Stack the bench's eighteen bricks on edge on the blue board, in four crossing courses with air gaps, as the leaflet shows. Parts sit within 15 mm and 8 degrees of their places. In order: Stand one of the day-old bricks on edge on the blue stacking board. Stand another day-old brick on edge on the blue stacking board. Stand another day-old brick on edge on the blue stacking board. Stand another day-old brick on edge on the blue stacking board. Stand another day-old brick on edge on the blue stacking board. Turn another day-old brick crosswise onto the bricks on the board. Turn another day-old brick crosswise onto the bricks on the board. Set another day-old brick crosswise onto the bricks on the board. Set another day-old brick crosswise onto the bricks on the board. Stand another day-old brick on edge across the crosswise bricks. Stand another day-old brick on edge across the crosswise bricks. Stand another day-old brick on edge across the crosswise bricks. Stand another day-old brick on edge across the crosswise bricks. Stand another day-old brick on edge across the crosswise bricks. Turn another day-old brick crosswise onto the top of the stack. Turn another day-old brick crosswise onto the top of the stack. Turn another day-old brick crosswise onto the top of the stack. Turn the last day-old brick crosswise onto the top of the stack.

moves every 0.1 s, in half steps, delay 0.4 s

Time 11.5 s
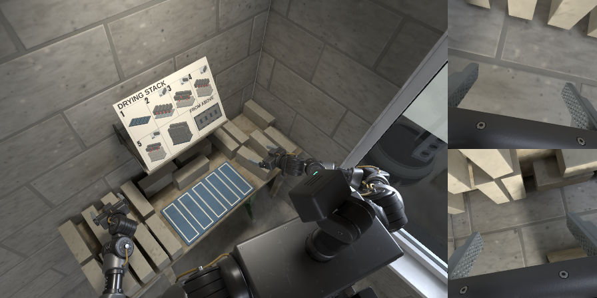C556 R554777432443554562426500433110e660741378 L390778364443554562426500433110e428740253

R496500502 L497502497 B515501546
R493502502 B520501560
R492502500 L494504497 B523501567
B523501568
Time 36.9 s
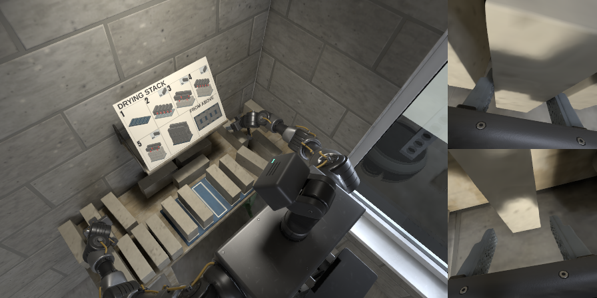C556 R526810500459578547425500434070e596739422 L370815356460580545426500433060e432748271

L580438532
L598458537
L609468539
L613472542
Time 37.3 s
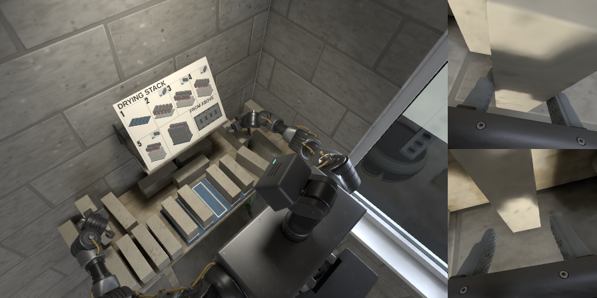C556 R526810500458578547425500434070e596739422 L372795357460580545426500433060e429745267

L613474542
L613474542
L615474542506500501500
L615474542
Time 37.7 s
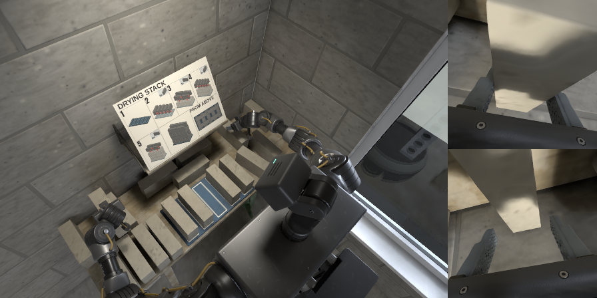C556 R526810500458578547425500434070e596739422 L388788363459579545426499433060e435750269

L614476541
L616478540
L618478538
L615478538
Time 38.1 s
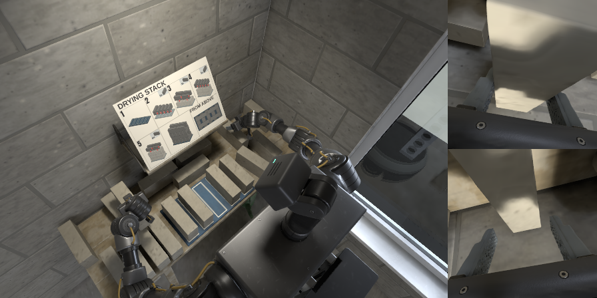C556 R526810500459578547425500434070e596739422 L413786371459579545426499433060e444756275

L616480540
L618480538
L616480537503500501500
L615482535
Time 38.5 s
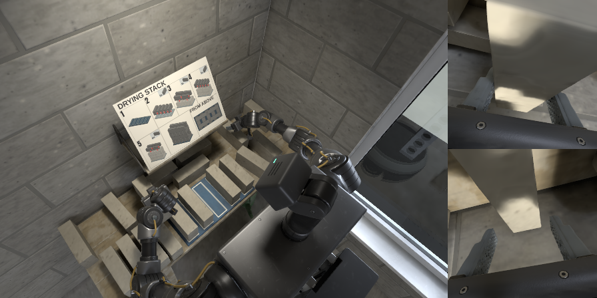C556 R526810500458578547425500434070e596739422 L434785379458579545426500433060e450758282

L615482535
L615482535
L613486534
L606492532
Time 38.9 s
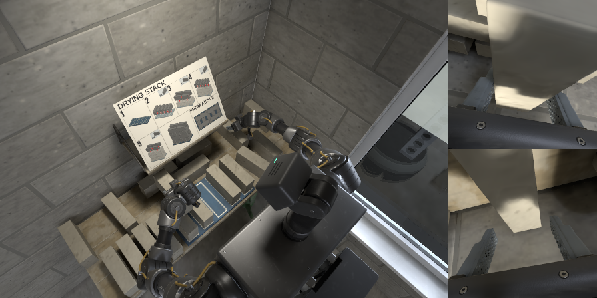C556 R526810500458578547425500434070e596739422 L454784386458579546426500432060e454757293

L590512525
L567534516
L540560507
L522580500
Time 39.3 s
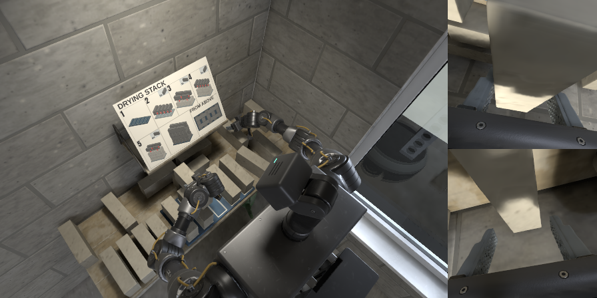C556 R526810500458578547425500434070e596739422 L479783395458578546427500432060e462754307

L512588497
L508580495
L508562495
L508544495
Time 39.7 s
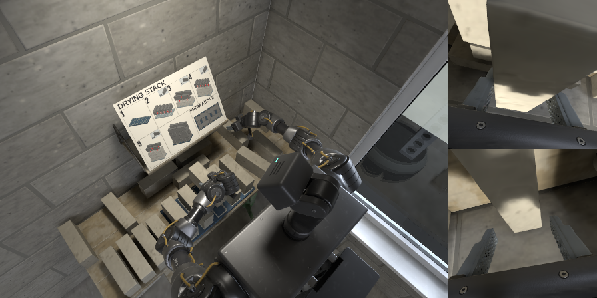C556 R526810501458578547425500434070e596739422 L493792400458578546427501432060e467750316

L507530493
L506520491
L505514490501500502500
L505510492
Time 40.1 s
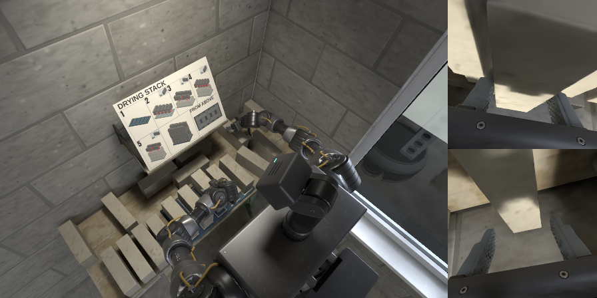C556 R526810501458578547425500434070e596739422 L494810401458578546426501432060e468748319

L504506495e505496508
L504500495
L503496493
hold
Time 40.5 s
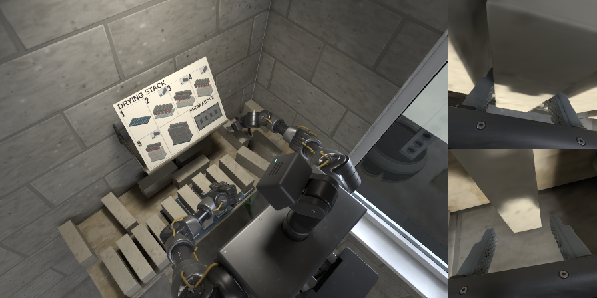C556 R526810501458578547425500434070e596739422 L494817401458578546426501432060e470748320

hold
L502504496503500501510
hold
hold
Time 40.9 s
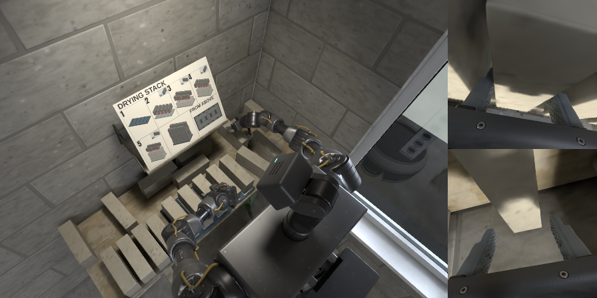C556 R526810501458578547425500434070e596739422 L494820401458578546426500432060e471748321

hold
R500498500 L496500498500500500500
R504486495 L496484500
R511470488502500499500 L496462500
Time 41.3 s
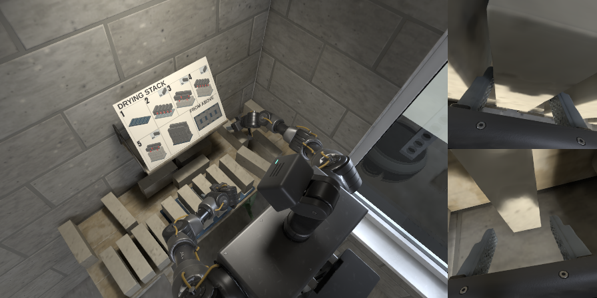C556 R526810500458578547425500434070e596739422 L495820400458578546426500432070e472747321

R520448480 L497438499499500498500
R525434472 L496422498
R529418467 L483408492501506502500
R533410462e573472506 L466406484502514503500
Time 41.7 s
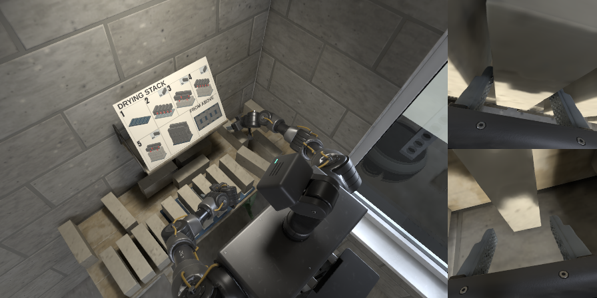C556 R527808500458578547425500434070e597739422 L495818401458578546426500432070e471748321

R536402460500498500500 L443418475505524504500
R535402458 L430436469506532506500
R532412461 L426452467509536506500e397476440
R525426469 L430460469509540506500e390458445
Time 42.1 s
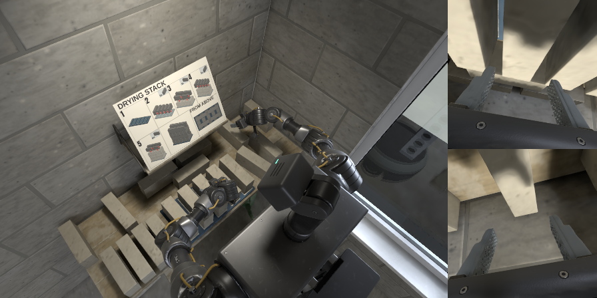C556 R531797495459578548425501434070e609737421 L494805400459578547425501434070e466748317

R519446478 L437468472510540505500e386438449
R516462485 L439470472509540503500e389430446
R508478490 L444472472509540503500e399426444
L446472471508540502500e412430433
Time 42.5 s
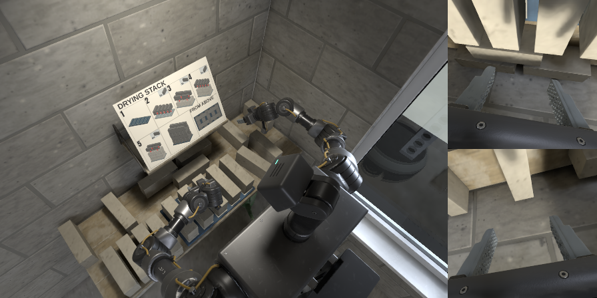C556 R539776486458577548425501434070e622730422 L480789394469574559412501453070e450748306

L447472470510540501500e425438425
L448470471510540501500
L447470470510540501500
L446470471511540498500
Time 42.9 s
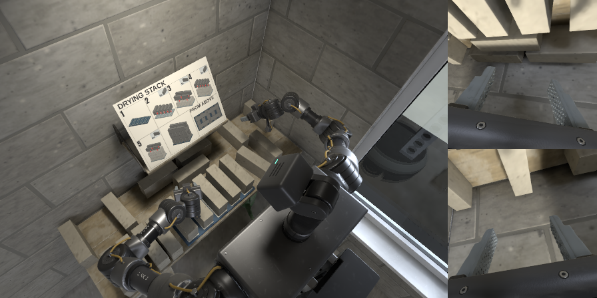C556 R542769483458577548425501433070e626726423 L468783388485569571402500479070e428735295

L444470469511540498500
L443468468511540498500
L441468464509540496500
L438466464509540496500
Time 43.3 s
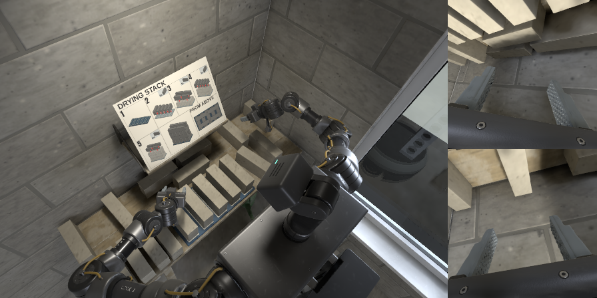C556 R541769483458578547425501433070e626726423 L458777382505564576400500506070e415723280

L438468464508536497500
L442470466507530496500e484456472
L454476473505522497500
L465482479503516498500
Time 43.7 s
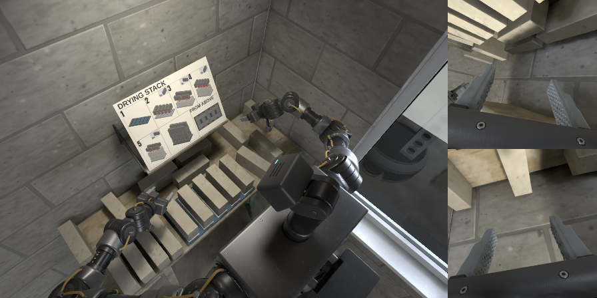C556 R541769483458578547425501433070e626726423 L446771375527559576406500533070e409714266

L482490488502510499500
hold
hold
L500500500
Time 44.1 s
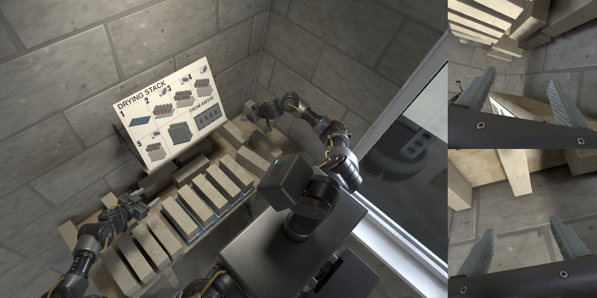C556 R541769483458578547425501433070e626726424 L436766369542554572414500551070e406706260

hold
R500502500 L500504500
R500512500e500512500 L500512500e500512500
R500526500e500526500 L500524500e500524500
R500538500e500538500 L500538500e500538500
R500548500e501546497 L500548500e501546502
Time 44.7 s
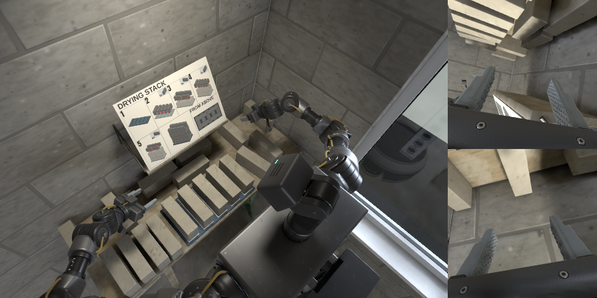C556 R541769483458578547425501433070e626726424 L434765368545554571415500553070e405704259

R500552500e501548497 L500552500e501548502
R502552499e501548497 L500550500e501548502
R500544500e502544499 L500546500e501546502
R500540500e500542500 L502542499e500542500
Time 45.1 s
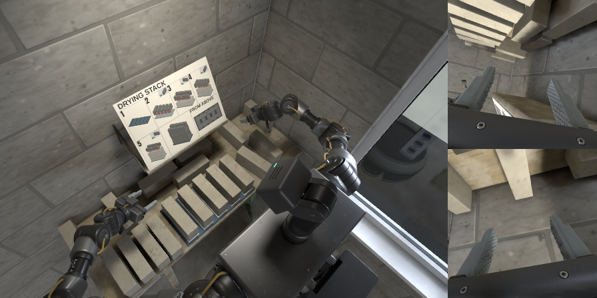C556 R541774483458578547425501433070e626731423 L434769368545554571415500553070e405709259

R500542500e500542500 L500542500e500542500
R500540500e501540502 L500538500e500540500
R500544500e500544500 L500542500e500544500
R500540500e500544500 L500542500e500542500
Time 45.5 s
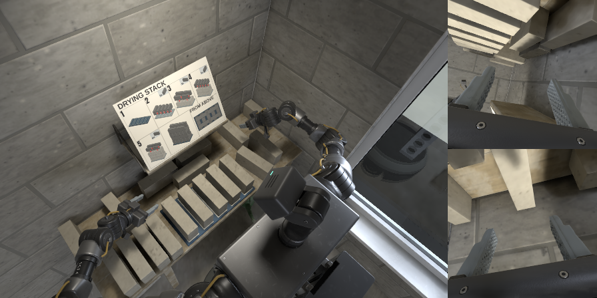C556 R542783483458578547425501433070e626740423 L434778368545554571415500553070e406718259

R500544500e500544500 L500544500e500544500
R500540500e501542502 L500540500e500542500
R500544500e500544500 L500542500e500544500
R500542500e500544500 L500542500e500544500
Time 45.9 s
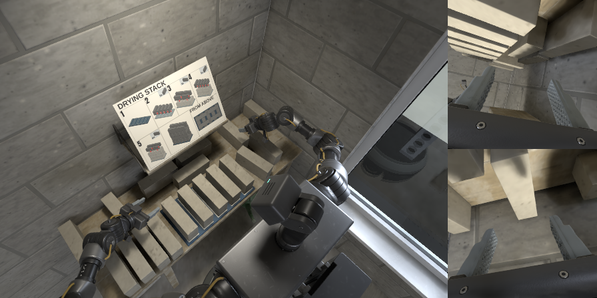C556 R541792484458578547425501433070e626748423 L434788368545554571415500553070e405727259

R500544500e500544500 L502544499e500544500
R500538500e499542503 L502538499e500542500
R502528499e500536504 L500528500e499534498
R500512500 L498514501e499522498
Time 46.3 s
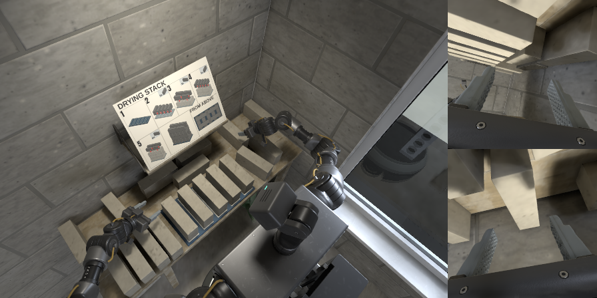C556 R541801484458578547425501433070e626757423 L434797368545554571415500553070e405735259

R500504500 Le498504501
hold
hold
hold
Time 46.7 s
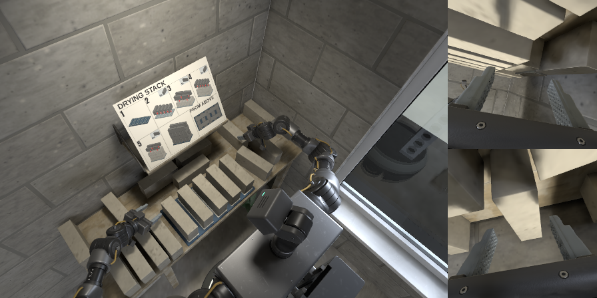C556 R541809483458578547425500433070e626766423 L434804368545554571415500553070e405744259

B502500500
B512500500
B528500500
B543500501
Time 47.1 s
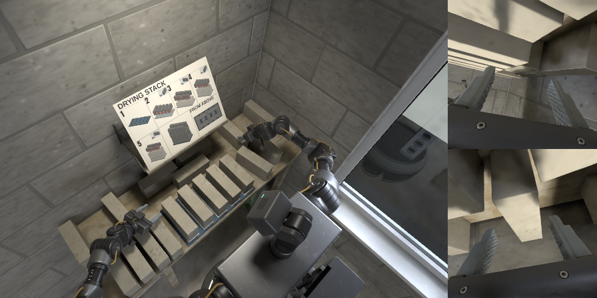C556 R541809483458578547425501433070e626766424 L434805368545554571415500553070e405744259

B549500501
B545500501
B532500501
hold
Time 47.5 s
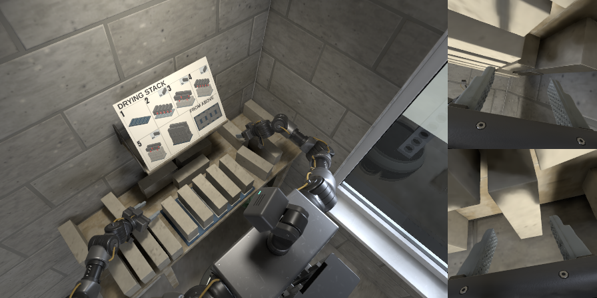C556 R538808488458577548425501434070e623767427 L430804373545554572415500553070e402744263

hold
hold
hold
hold
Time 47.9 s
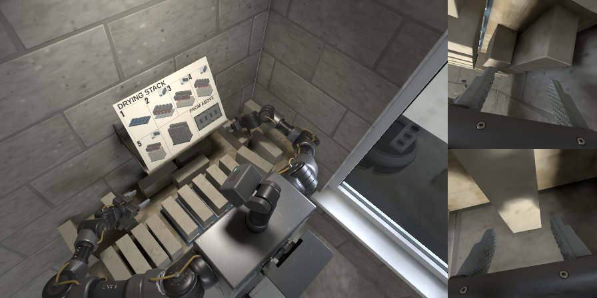C556 R526810501459578547425501433070e611767440 L418806385545554571415501553070e390744276

hold
hold
hold
hold
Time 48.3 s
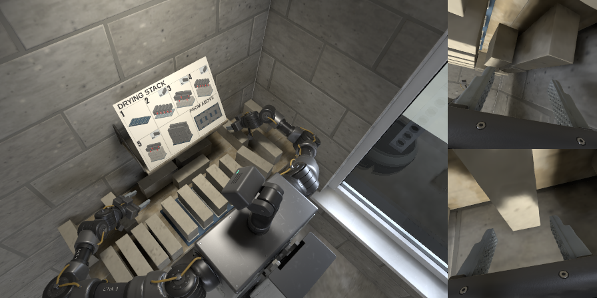C556 R526809500458578547426501433070e610766441 L419805385545554571415500553070e390744276

hold
E497501
E480506
E457514
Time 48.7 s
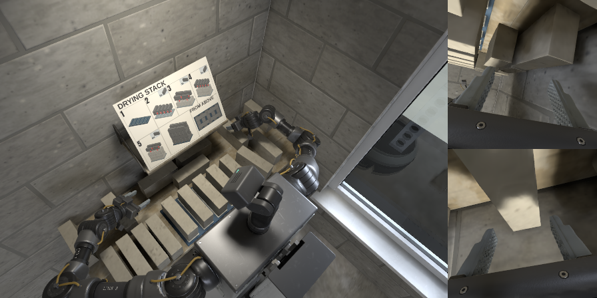C556 R526809500458578547425501433070e610767441 L419805385545554571415500553070e390744276

E439519
E442518
hold
hold
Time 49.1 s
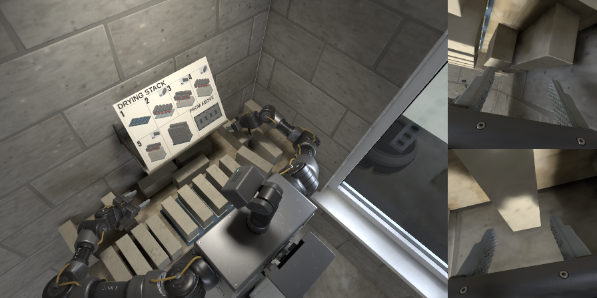C556 R526809500458578547425501433070e610767440 L419805385545554571415500553070e390744276

hold
hold
hold
hold
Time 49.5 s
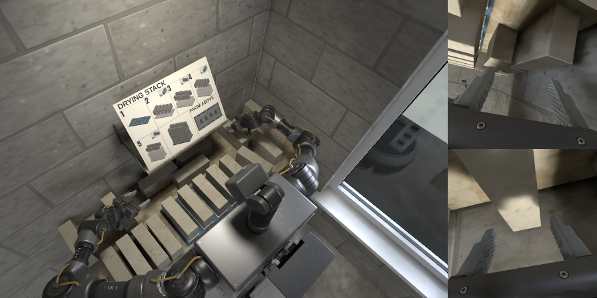C556 R526809500458578547425501433070e610767440 L419805385545554571415500553070e390744276

hold
R489498488501494501503 L487500491500494500504
R478496477500488503500 L469500480500488500500
R465494461502482504500 L450502469500480500500
R455490451503476503500 L437502462500474500500
R449492443504468504500 L427504456500466500500
R446490443505464507500 L424504456500462500500
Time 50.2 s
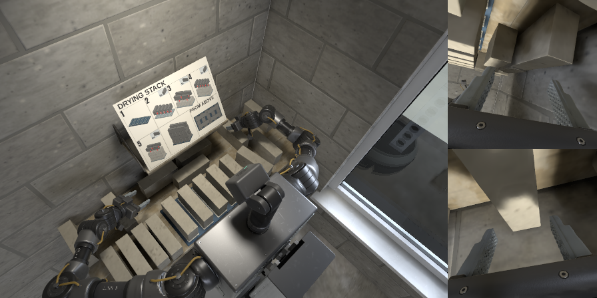C556 R525809500458577547426501433070e610767440 L418805385544554572415500552070e390744275

R448492442505462507500 L424504456500460500500
R449490443505462507500 L428502457501460501500
R450492444502462507500 L430502458500458500500e509488451
R453494447502462507500 L431502460500458500500
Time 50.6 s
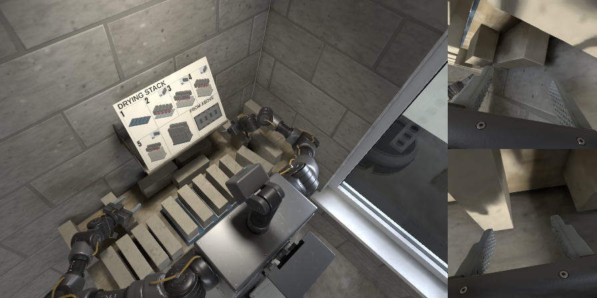C556 R518808492450576542436500423073e609768440 L408805378533554577408500539074e391744265

R456494450502462507500 L431502460500458500500
R458496451500462508500 L436506458500460500500
R459498450500462508500 L434502459500460500500
R458500448500460508500 L431502457500458500500
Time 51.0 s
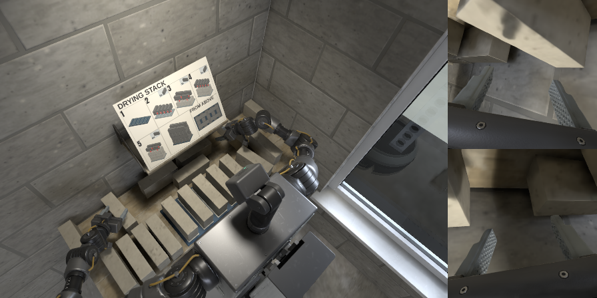C556 R508806481437572530458501409073e608770439 L393806370511554584401500513074e393743253

R459502450500462508500 L431504457500460500500
R459502450500462508500 L431504454500460500500
R459502447499462507500 L427504450499458501500
R459500447499462507500 L425502449499460501500
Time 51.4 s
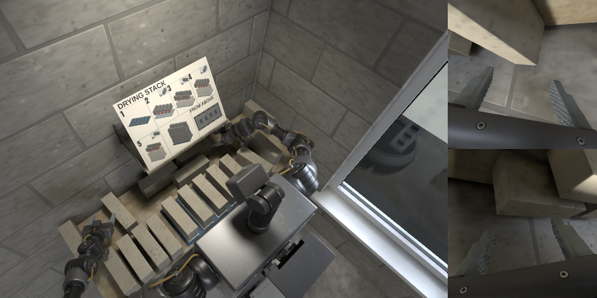C556 R498805469427568510486500401073e604771440 L378807360484554582402500481074e395742246

R459502447498462509500 L427504450500464500500
R459502447498462509500 L432502452501468501500e501492493
R459502444497462506500 L446502462500476500500
R456502441497462506500 L460500472500484500500
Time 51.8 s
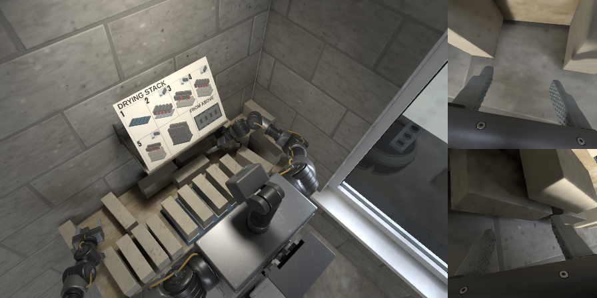C556 R490806459424564490513500401073e597773441 L364807351461554575411500454074e396741242

R454504437496464507500e438488514 L478502486500492500500
R453506439495464506500e437484513
R459512444496468504500e437488507
R464518454497476503500
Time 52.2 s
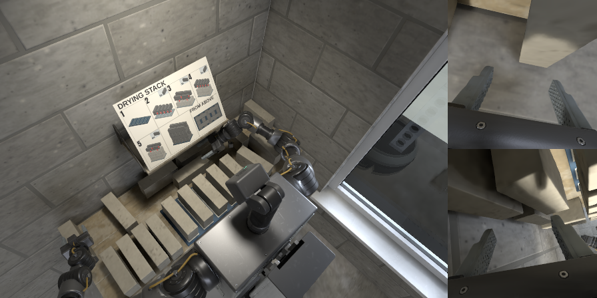C556 R483806449425560472535500406073e587773443 L352808342447554565423500437074e397740241

R476522467499484501500
R485520478499490501500
R494512489
hold
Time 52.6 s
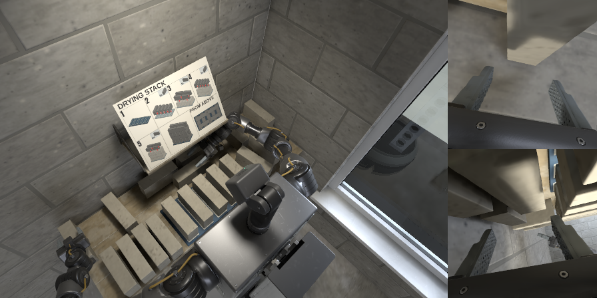C556 R472808436433555450560500420073e574771445 L348808339444554562426500433074e397740240

hold
hold
R499520501 L500524497
R499538501 L500550497500498500500
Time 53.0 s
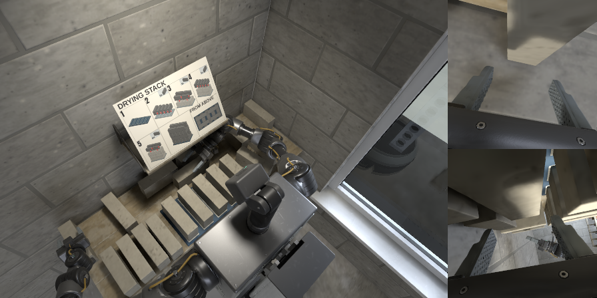C556 R469811431437554444566500425073e568771444 L348808340444554562426500433074e397740240

R499548501 L501566499
R499542501 L499556499
R500534500 L500544500
R501522499 L501528499
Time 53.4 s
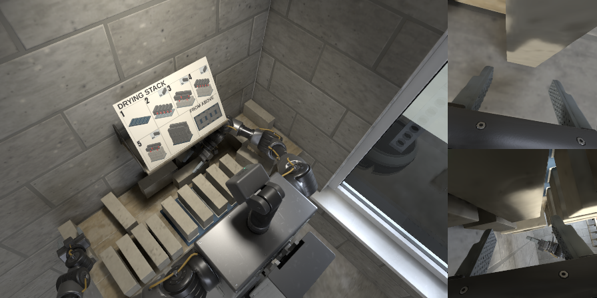C556 R469814431437554444566500425073e568772444 L348811339444554562426500433074e397741241

R500510500 L503514500
hold
hold
hold
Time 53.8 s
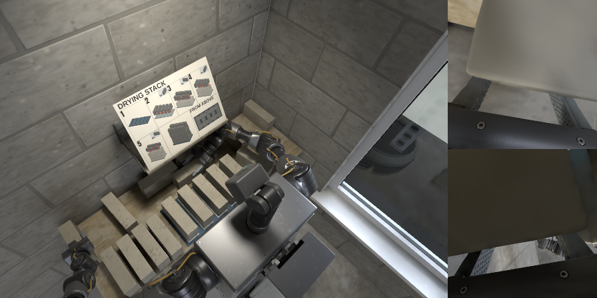C556 R468821431437554444566500425073e566774442 L348821339443554562426500432074e397747244

R500500500501500501460 L500498500500500500460
R500500500500500500460 L500498500500500500460
R501500499500500500460 L500500500500500500460
R501500499500500500460 L500500500500500500460
R499500501500500500490 L501500501500500500490
R499500501500500500490 L501500501500500500490
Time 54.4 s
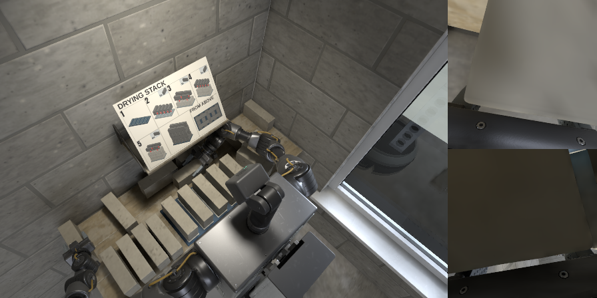C556 R468822431437554444566500425073e566774441 L348822339443554562426500432074e397748245

R499492501501500501490 L501492501500500500490
R499476501 L501478501
R502452504 L501452501
R506422508 L501418501
R522400517e528460528 L503382503
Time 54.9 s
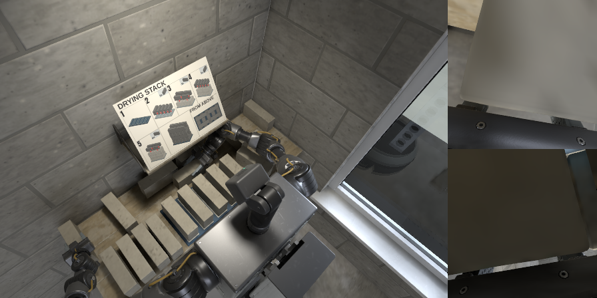C556 R468822431437554444566500425060e566774441 L348822339443554562426500432060e397748245

R548392533e544446537 L510352498506500505500
R566406549e559438540 L516354501506502505500
R575422560e564436536 L517364505506504505500
R581434560e565440529 L530392511506508505500
